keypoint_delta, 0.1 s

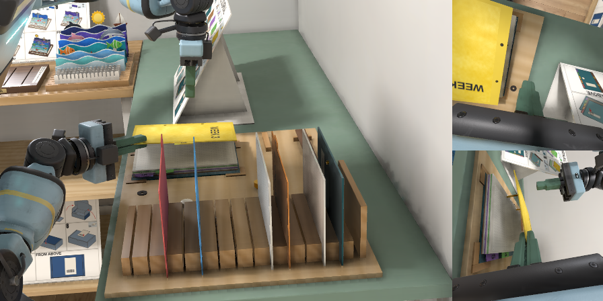R -202 547 1385, 75 9 65, 3 -99 11, 1. L -106 510 1574, -9 100 -1, -6 0 100, 0. Base. Camera 628, -2 38 92, 100 5 0

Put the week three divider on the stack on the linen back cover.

R500506501501496501500505500 L500500500500500504500500495 B500500500
